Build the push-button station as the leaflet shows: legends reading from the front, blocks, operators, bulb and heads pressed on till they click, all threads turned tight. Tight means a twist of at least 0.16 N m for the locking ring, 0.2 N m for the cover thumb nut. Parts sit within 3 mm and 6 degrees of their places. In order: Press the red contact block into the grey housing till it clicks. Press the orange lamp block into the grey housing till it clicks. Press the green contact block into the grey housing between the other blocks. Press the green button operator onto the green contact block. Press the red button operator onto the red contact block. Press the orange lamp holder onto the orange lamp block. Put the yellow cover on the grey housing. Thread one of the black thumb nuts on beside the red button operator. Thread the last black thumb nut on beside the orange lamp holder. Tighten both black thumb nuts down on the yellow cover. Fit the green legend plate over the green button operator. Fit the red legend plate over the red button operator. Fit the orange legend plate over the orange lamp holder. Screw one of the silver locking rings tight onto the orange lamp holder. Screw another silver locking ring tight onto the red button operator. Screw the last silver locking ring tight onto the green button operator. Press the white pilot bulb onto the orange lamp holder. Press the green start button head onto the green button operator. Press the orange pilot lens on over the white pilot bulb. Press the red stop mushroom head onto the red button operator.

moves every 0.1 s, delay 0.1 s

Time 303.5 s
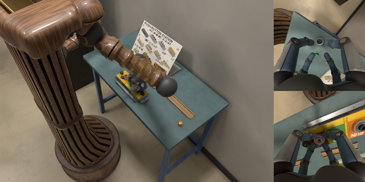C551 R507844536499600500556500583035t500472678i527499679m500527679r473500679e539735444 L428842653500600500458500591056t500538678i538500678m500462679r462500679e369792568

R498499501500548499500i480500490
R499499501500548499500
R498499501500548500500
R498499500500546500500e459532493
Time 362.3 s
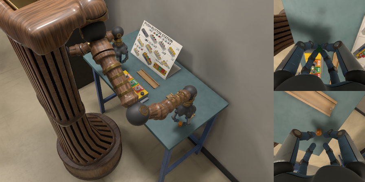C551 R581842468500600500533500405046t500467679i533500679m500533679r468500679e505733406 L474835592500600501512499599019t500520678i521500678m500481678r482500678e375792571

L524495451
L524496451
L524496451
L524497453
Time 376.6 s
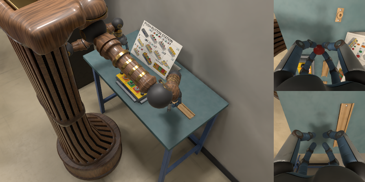C551 R560834491500600500599500486039t500470679i529500679m500529679r471500679e528705411 L472835616500600501507499600035t500525678i526500679m500471678r472500678e379792578

L521495446
L521494447499501499500
L521495447499502499500e517496531
L521495448e524493535
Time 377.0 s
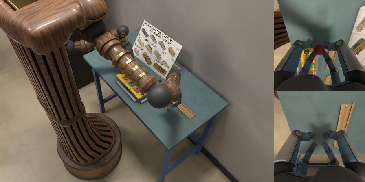C551 R560834491500600500599500486039t500470679i529500679m500529679r471500679e528705411 L483833592500600501509499600035t500525678i526500679m500471678r472500678e382792584

L520495450
L521494449498501499500
L521494449498502499500
L521494449
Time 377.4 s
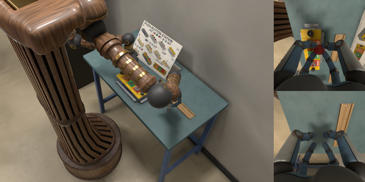C551 R560834491500600500599500486039t500470679i529500679m500529679r471500679e528705411 L493831569500600501511499599035t500525678i526500679m500471678r472500678e394788597

L521495449
L522497448
L521500450498501499500
L517505459
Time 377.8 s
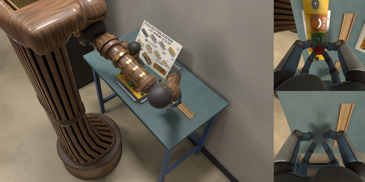C551 R560834491500600500599500486039t500470679i529500679m500529679r471500679e528705411 L503830546499600501512499599035t500525678i526500679m500471678r472500678e413782598

L512510471
L505513486
L500511497
L499506501
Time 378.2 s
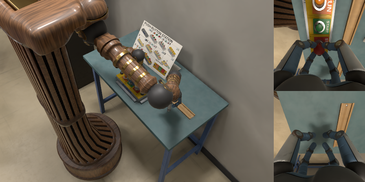C551 R560835491500600500599500486039t500470679i529500679m500529679r471500679e528705411 L507835535499600501513499599035t500525678i526500679m500471678r472500678e423778594

hold
hold
hold
hold
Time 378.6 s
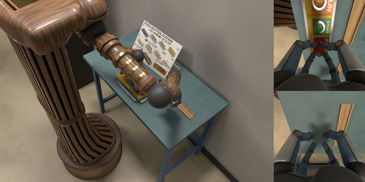C551 R560834491500600500599500486039t500470679i529500679m500529679r471500679e528705411 L507836535500600500513500599035t500525678i526500679m500471678r472500678e422778594

hold
hold
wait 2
L498500501
R498498501
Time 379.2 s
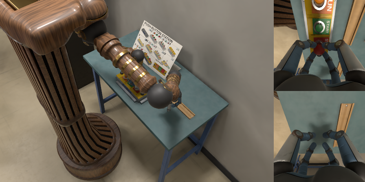C551 R560834491500600500599500486039t500470679i529500679m500529679r471500679e528705411 L507836535500600500513500599035t500525678i526500679m500471678r472500678e422778594

hold
hold
L498503501
L497507501501500500500
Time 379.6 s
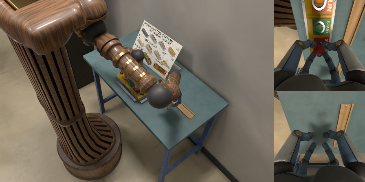C551 R560834491500600500599500486039t500470679i529500679m500529679r471500679e528705411 L507836536500600500513500599035t500525678i526500679m500471678r472500678e421778594

L497508501
L498508501
L498507500
L498506500
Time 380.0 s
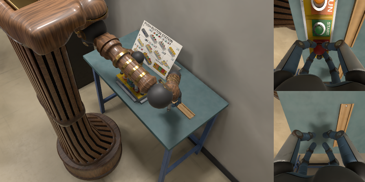C551 R560834491500600500599500486039t500470679i529500679m500529679r471500679e528705411 L507839536500600501513499599035t500525678i526500679m500471678r472500678e421779594

L498507500
L498508500
hold
hold
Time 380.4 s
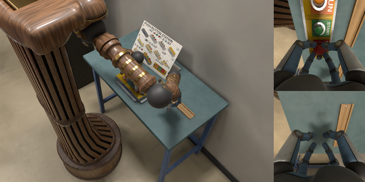C551 R559834491500600500599500486039t500470679i529500679m500529679r471500679e528705411 L507840536500600500513500599034t500525678i527500678m500471678r472500678e420779594

L498505500
L498501500
L498500500
L498499500
hold
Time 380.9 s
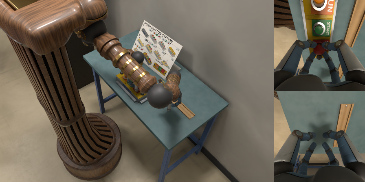C551 R560834491500600500599500486039t500470679i529500679m500529679r471500679e528705411 L507840536500600500513500599035t500525678i527500679m500471678r472500678e421779594

hold
Lt500493497i489500495m500510496r510500496
L498499500500501500500t500499500i499500500m500501500r501500500
Lt500501500i501500500m500499500r499500500
L498499500500499500500t500501500i502500500m500498500r499500500
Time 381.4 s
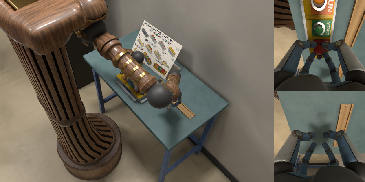C551 R560834491500600500599500486039t500470679i529500679m500529679r471500679e528705411 L507839536500600500513500599036t500526679i527500679m500470678r471500679e420779594

L498494500t500502499i502500499m500498499r498500499
L497488501t500502499i503500499m500498499r498500499
L491483507t500510499i509500500m500492500r492500499
L483482514t500509500m500493500r493500500
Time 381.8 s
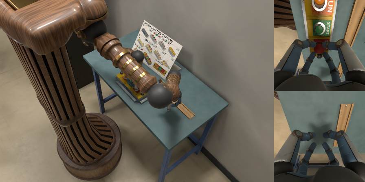C551 R560834491500600500599500486039t500470679i529500679m500529679r471500679e528705411 L507837536500600500512500599040t500528678i529500678m500468678r469500678e420779594

L473487524m500496501r495500501
L464493531
L463497530
L467499527
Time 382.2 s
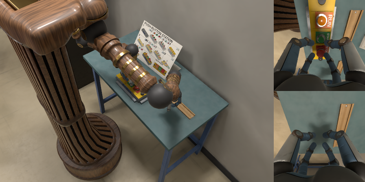C551 R560834491500600500599500486039t500470679i529500679m500529679r471500679e528705411 L496831546501600500512500599055t500537678i537500679m500462679r463500679e406785595

L470501525
L473501523
L475501520
L476500519
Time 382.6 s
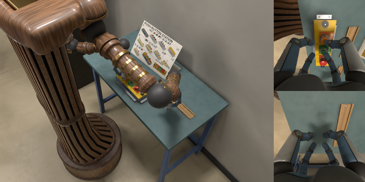C551 R560834491500600500599500486039t500470679i529500679m500529679r471500679e528705411 L483831557501600499513501599055t500537678i538500679m500463679r463500679e387791585

L475500520501500500500
L470500525
L465501528
L462501531e473495470
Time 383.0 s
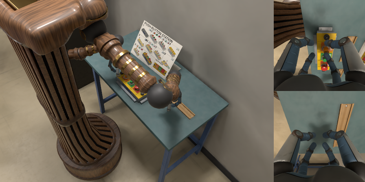C551 R560834491500600500599500486039t500470679i529500679m500529679r471500679e528705411 L473831566501600498512502599055t500537678i538500679m500463679r463500679e372791562

L460501534e473496486
L462501533502500501500e475497496
R499499500 L466501529e480498499
L474500523e486498500
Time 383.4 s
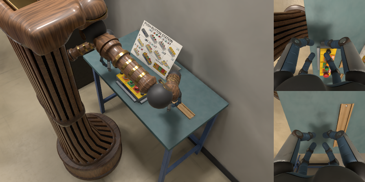C551 R560834491500600500599500486039t500470679i529500679m500529679r471500679e528705411 L456831580501600499512501599055t500537678i538500679m500463679r463500679e359789551

L482500516
L489500508
L495500503
hold
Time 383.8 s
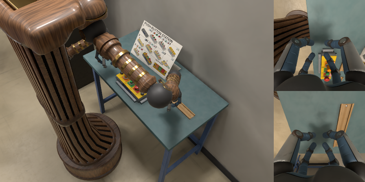C551 R560834491500600500599500486039t500470679i529500679m500529679r471500679e528705411 L448831587501600500512500599055t500537678i538500679m500463679r463500679e354788550

hold
hold
hold
hold
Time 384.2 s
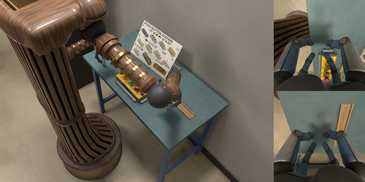C551 R560834491500600500599500486039t500470679i529500679m500529679r471500679e528705411 L448831588500600500512500599055t500537678i538500679m500463679r463500679e354788550

hold
hold
hold
hold
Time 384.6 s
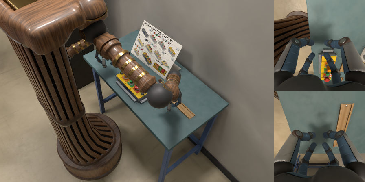C551 R560834491500600500599500486039t500470679i529500679m500529679r471500679e528705411 L448831588500600500512500599055t500537678i538500679m500463679r463500679e354788550

hold
hold
hold
hold
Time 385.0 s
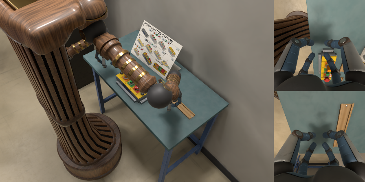C551 R560834491500600500599500486039t500470679i529500679m500529679r471500679e528705411 L448831588500600500512500599055t500537678i538500679m500463679r463500679e354788550

done
